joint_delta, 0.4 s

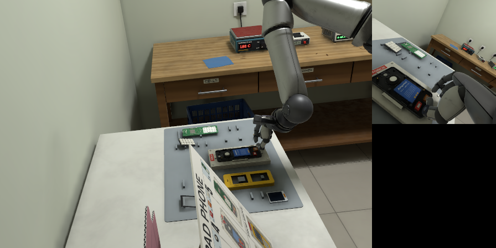R joints 123 43 18 136 59 82 21, 352 -272 855, 35 -7 -93, -20 -98 0, 7, tips 15 24 91, 15 51 92, 6 37 54, -8 35 47. Torso joints 779. Base. Camera 696 491 1418, -16 -85 -50, -97 24 -9

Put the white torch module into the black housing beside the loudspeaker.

R524506496521509509498498t500501500i500502500m500499509r500498507 B500500500
